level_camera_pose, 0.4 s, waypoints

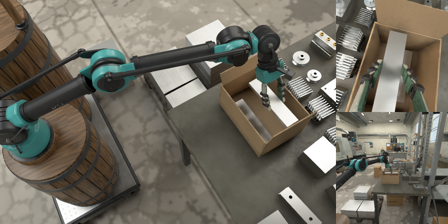R 293 1008 536, 24 89 -38, -86 2 -51, 49. Camera 1156, -8 89 45, 100 9 0
R573752384524589462414502449049

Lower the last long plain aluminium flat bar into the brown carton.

R576772386524589462414502449037
